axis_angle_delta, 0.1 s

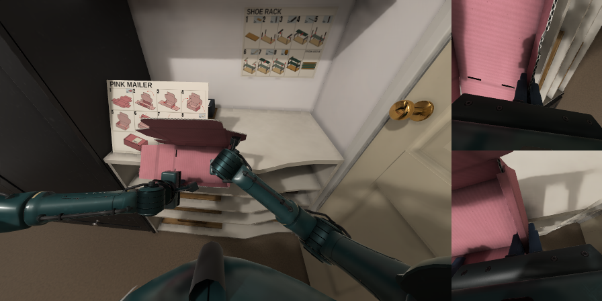R 499 -52 777, 62 -11 -77, -15 -99 1, 9. L 488 133 732, 74 -12 -66, -65 9 -75, 3. Base. Head -5 40. Camera 114 -7 1197, 76 -6 -64, -8 -100 0

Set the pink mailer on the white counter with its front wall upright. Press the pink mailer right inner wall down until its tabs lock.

right position: 0.1 1.1 -0.1; rotation: 0.72 0.11 0.68 0.5; gripper: 0.7
left position: 0.0 1.0 -0.1; rotation: 0.62 0.53 0.58 0.9; gripper: 0.0
base: 0.0 -0.4 -0.4
